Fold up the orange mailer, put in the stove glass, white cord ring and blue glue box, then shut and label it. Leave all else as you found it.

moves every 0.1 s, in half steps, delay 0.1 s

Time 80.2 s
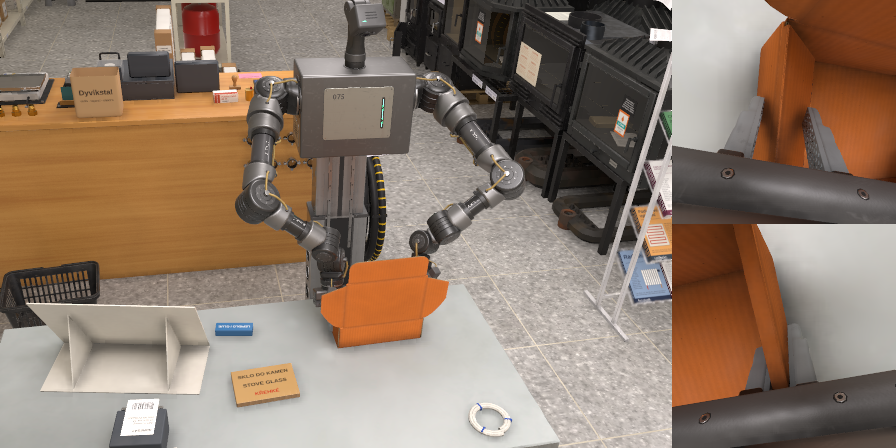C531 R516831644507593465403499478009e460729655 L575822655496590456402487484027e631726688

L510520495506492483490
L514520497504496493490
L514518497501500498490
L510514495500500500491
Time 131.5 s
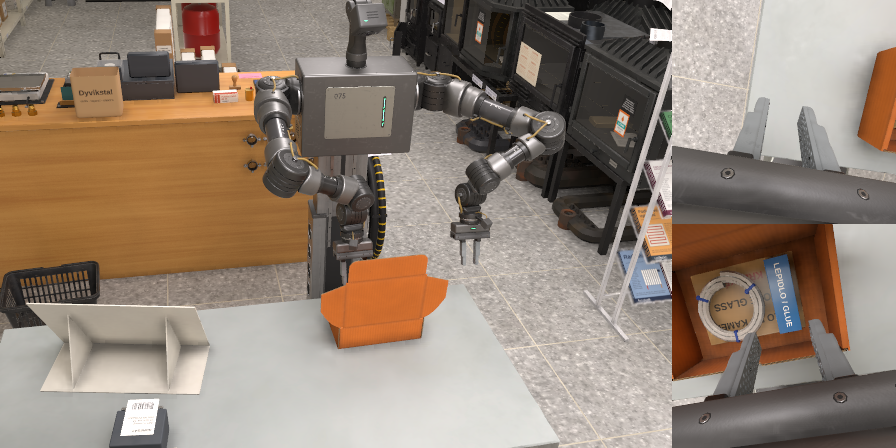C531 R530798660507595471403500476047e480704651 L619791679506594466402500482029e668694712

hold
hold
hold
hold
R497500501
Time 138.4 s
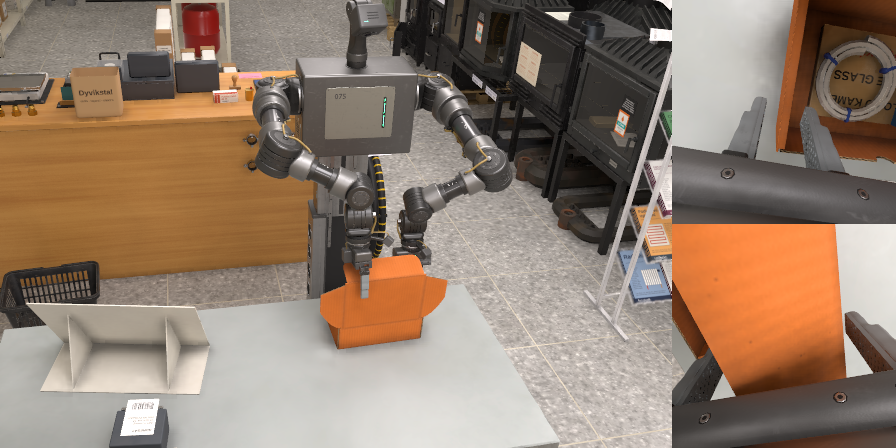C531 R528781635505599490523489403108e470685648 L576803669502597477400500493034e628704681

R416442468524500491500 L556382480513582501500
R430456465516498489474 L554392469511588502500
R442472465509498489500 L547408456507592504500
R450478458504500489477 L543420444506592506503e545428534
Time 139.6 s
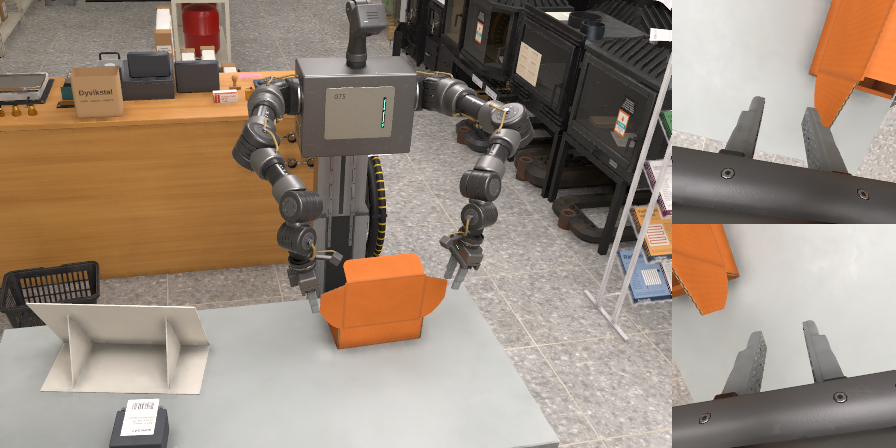C531 R501771594522597505519501402036e463684648 L594771619478597497476498597037e626678678

R500498500 L500502442496514500500
hold
hold
hold
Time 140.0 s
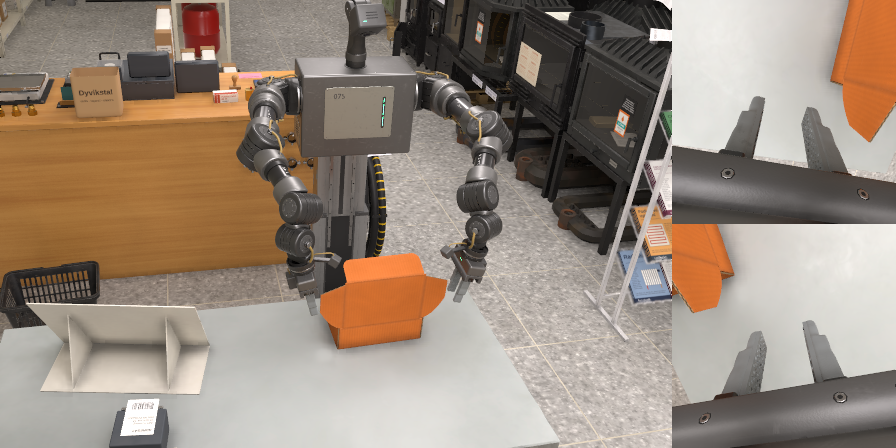C531 R501771594522598505519500402036e464684648 L594770611478597496482500598037e617681675

L503502499
hold
hold
hold
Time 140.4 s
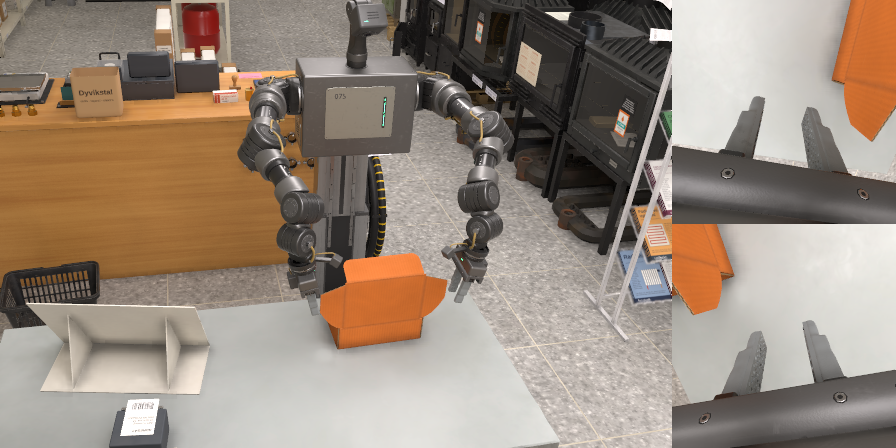C531 R501771594522598504519500402036e464684648 L595771611478597496482500598037e617681675

hold
R498498503 L500498504
hold
hold
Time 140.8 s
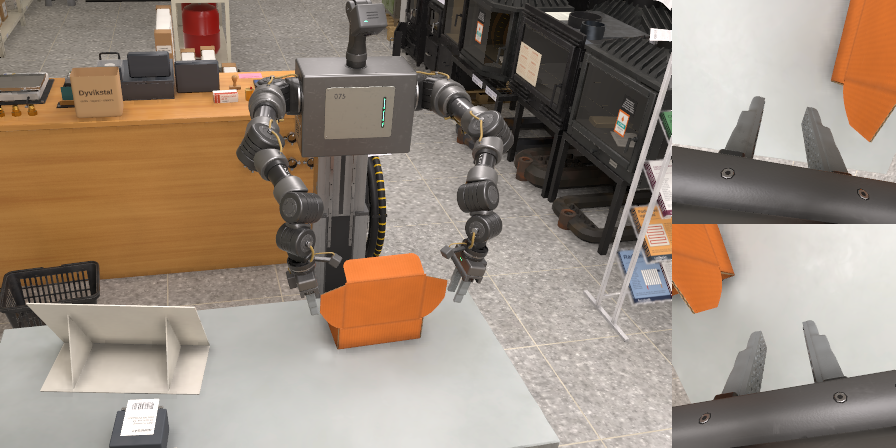C531 R501771594521598504519500402036e463684648 L594771612478597496482500598037e617680675

R499500502 L497500501
hold
hold
B497500501
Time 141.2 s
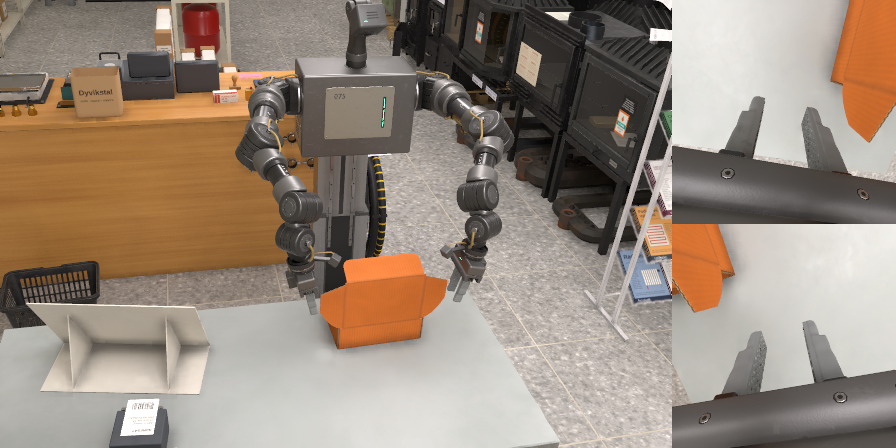C531 R501771594522598504519500402036e463684648 L594771612478597496482500598037e617680675

B487500504
B471500509
B456499515
B449499520
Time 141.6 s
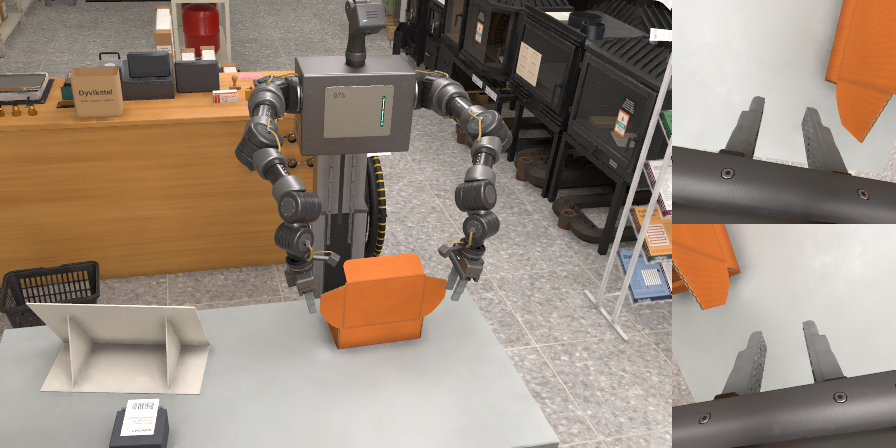C531 R501773601521597506520502402036e461683657 L594772620478597497481498598037e617680686

B449499519
B457499515
B468499512
hold
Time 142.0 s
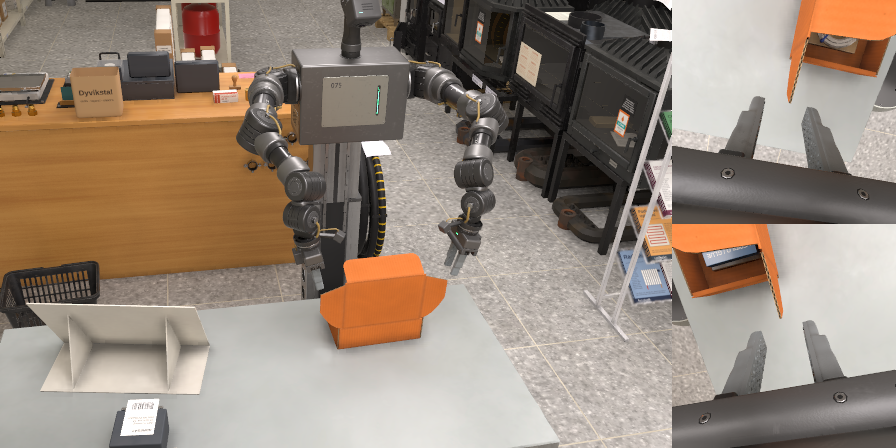C531 R503768625522598504523499403036e462683672 L596768647478597493477501597037e618679708

hold
hold
hold
R498490511498500499500
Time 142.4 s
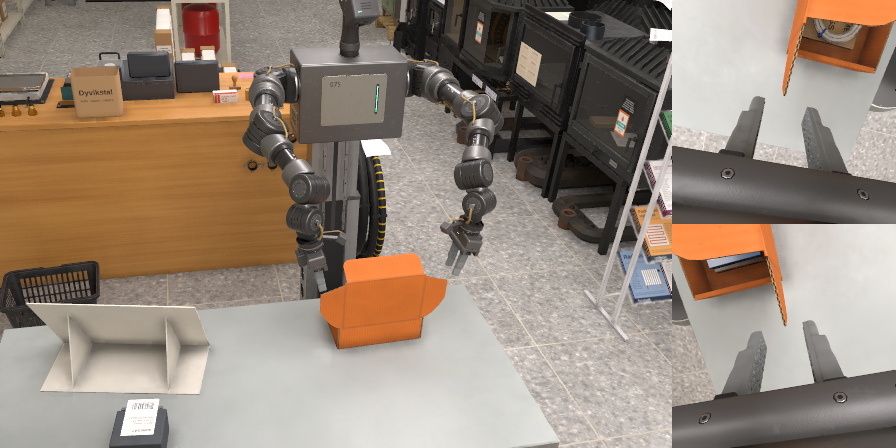C531 R506773618521598507524502403036e464684673 L598773641478597496476498597037e617681709

hold
hold
hold
R497500517
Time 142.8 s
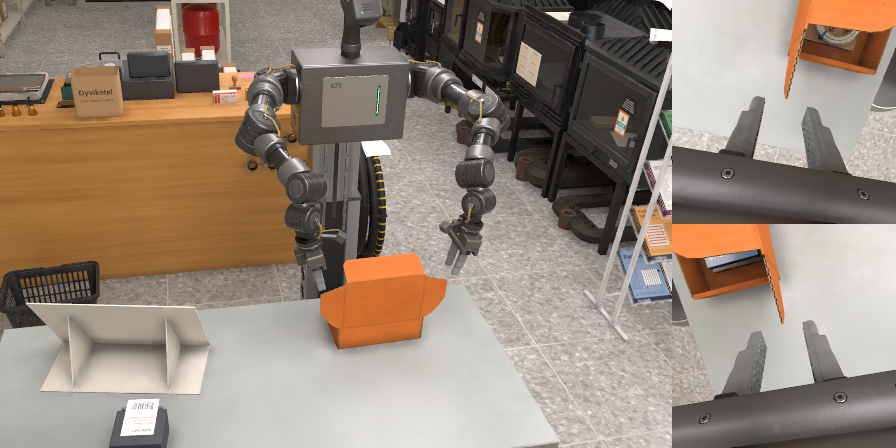C531 R504770622522597505524499403036e459682673 L596770644478597494477500597037e620678710

hold
R506514483 L506514483502500501497
R507526476 L503528479
R507536485502500501495 L499538486502500501494
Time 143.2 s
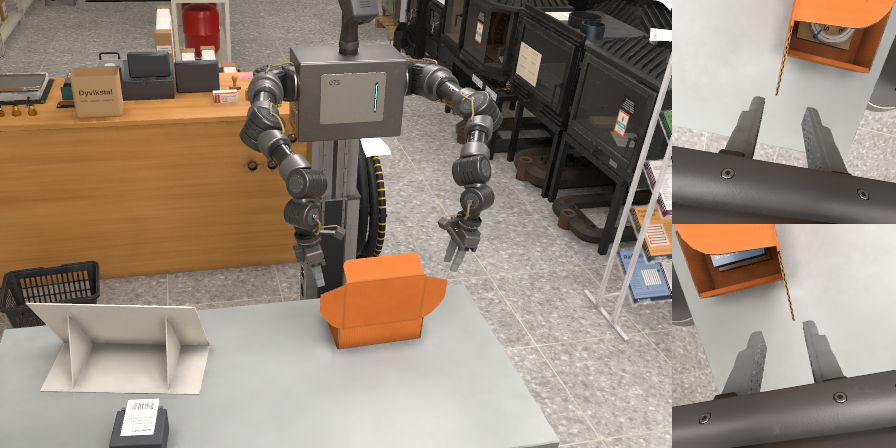C531 R504772621521598506524500403036e463684673 L597772643478597495476500597034e616681708

R507542497 L494542499
R508542502500500500494 L492542502500500500497
R506542501 L493542500
R508540498500500500492 L494540494501500498492
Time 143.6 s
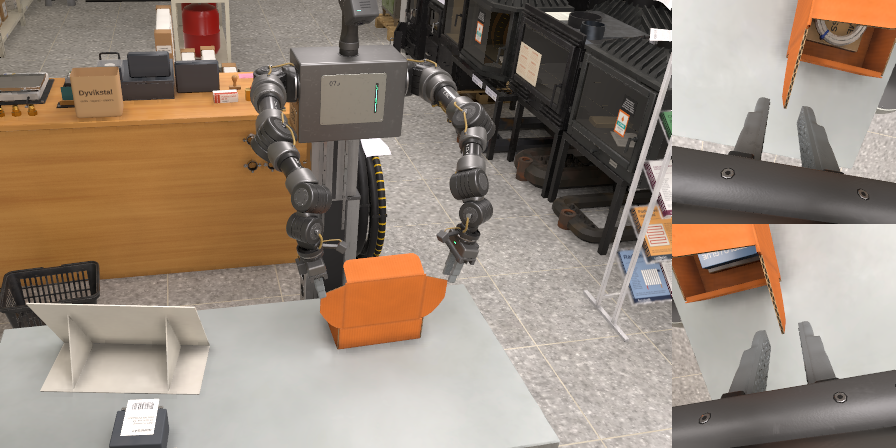C531 R506780621521597506524501403028e472692674 L595780643477597496477499597028e611689706

R508538495 L495538492
R508536498500500500480 L493536496500500500480
R503524502 L495524501
hold
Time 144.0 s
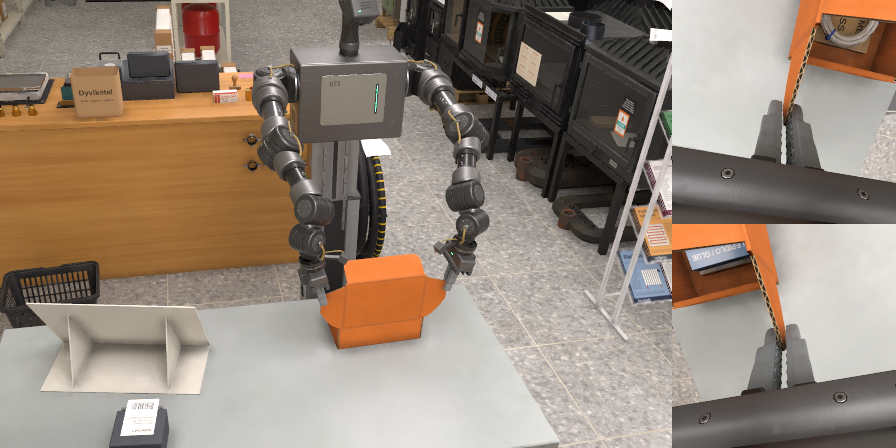C531 R507787620521597507524501403003e475697675 L594787642478597496477498597003e607695706

R502506501498500499500
R503506495
R502508504500518500500 L496506502500482500500
R500508519500544500500 L491506518500456500500
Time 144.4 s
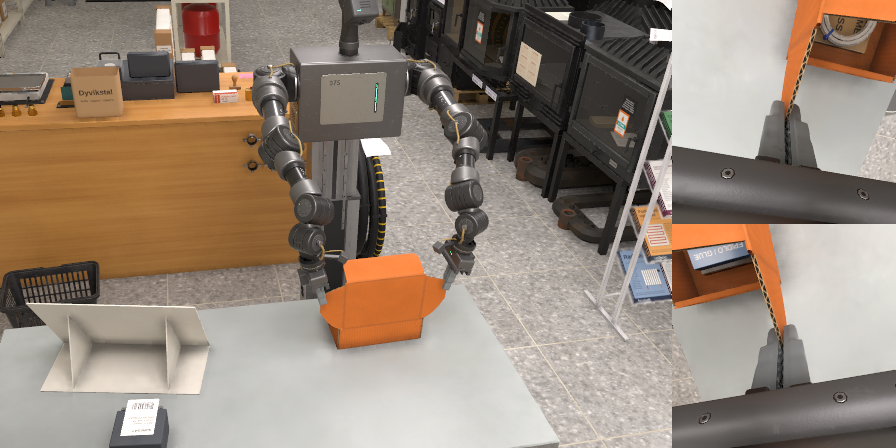C531 R507787621521598506520501402002e473697674 L594787643478597495473498596002e608694706

R502508536500568500500 L481506531498432499500
R506508544498582499500 L474506536500418500500
R515508544499588497500 L466506533499412502500
R523508544498592496500 L459506529499408502500
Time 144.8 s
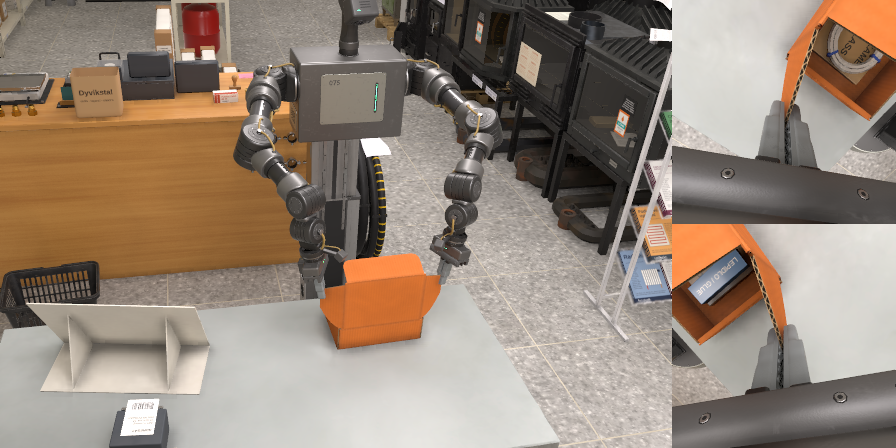C531 R507787629520598493468499405002e452698674 L590787650485598484428501569002e624694712

R531510545496594495500 L453508528496406502500
R536510545494592494500 L449510523493408503500
R538512542493592491500 L446510519492408502500
R539512535493588491500 L446510512492412502500
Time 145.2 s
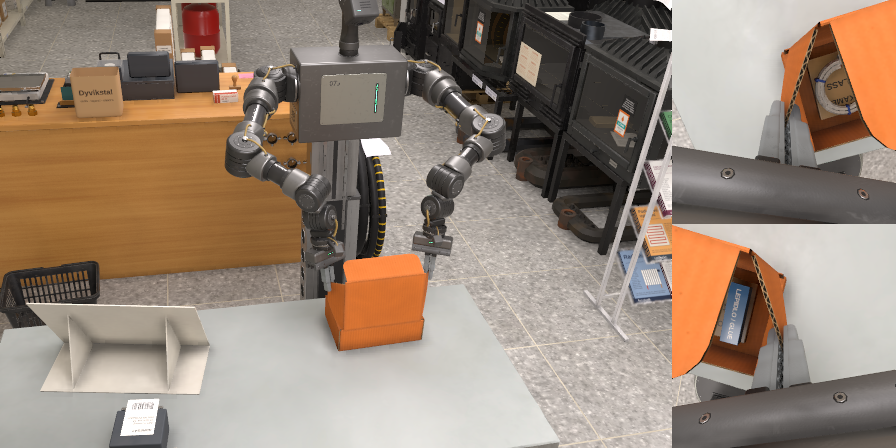C531 R513788638513596476417498445002e450705675 L581788655499596472401502510002e623699712

R535514531490574489500 L453514509486424503500
R529520529482558487500 L461518511479440504500
R514528532472536488500 L473526521471466499500
R500536535462514489500 L483536532462488493500e499538509
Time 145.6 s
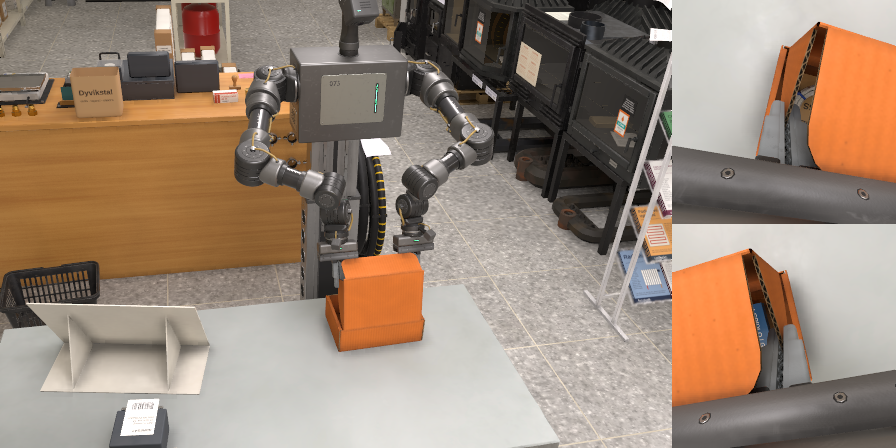C531 R519791644508591459401502484002e454712676 L573791658512591460405498468002e616706711

R492544537455498489500 L492542537456502488500
R489548533454492491500e454550522 L494546536455508485500
R489544531457490493500e473522514 L493542531459508487500
R490542524463492496500 L496538526463508487500
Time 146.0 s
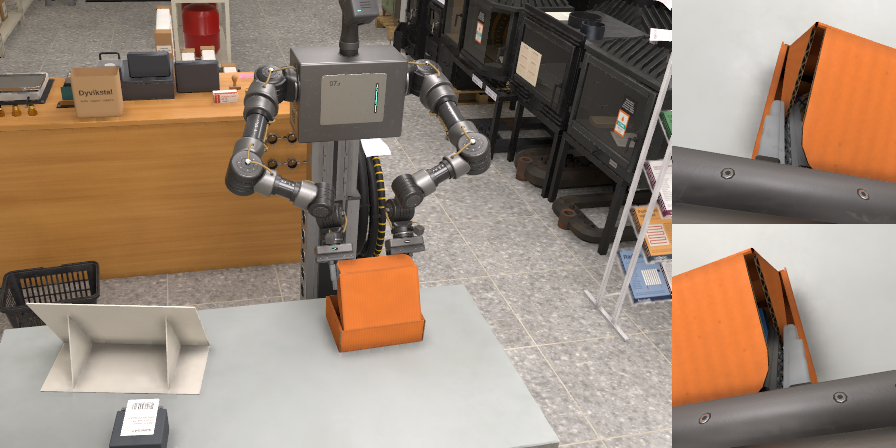C531 R517799651515572432402503481002e447721680 L572800665518572433404497472002e616716714

R490532517472494497516e532472486 L499528518471506490500
L500516512
R496506502497498501500
R497500501 L499498502500502500500
